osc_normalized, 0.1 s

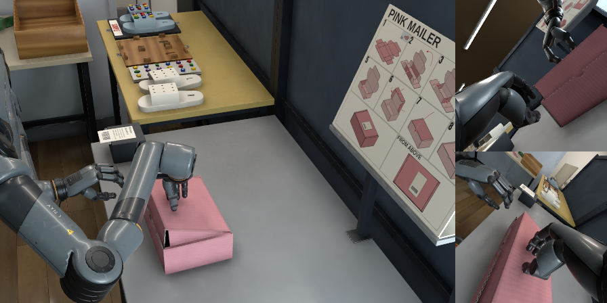R 469 -48 144, 2 0 -100, 17 98 0, 26, tips 17 26 123, 25 68 125, 6 68 125, -14 68 121. L 341 102 101, 78 14 -61, -61 -2 -79, 26, tips 17 -26 123, 26 -69 125, 6 -68 125, -14 -68 121. Base. Camera 227 -1181 1053, 27 79 -55, 95 -32 1

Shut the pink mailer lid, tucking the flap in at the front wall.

[-0.019, 0.000, -0.057, 0.000, 0.000, 0.000, 0.47, 0.000, 0.000, 0.000, 0.000, 0.000, 0.000, 0.000, 0.000, 0.000, 0.000, 0.000, 0.000, -0.016, 0.175, 0.003, 0.026, -0.013, 0.032, 0.70, 0.000, 0.000, 0.000, 0.000, 0.000, 0.000, 0.000, 0.000, 0.000, 0.000, 0.000, 0.000, 0.000, 0.000, 0.000]
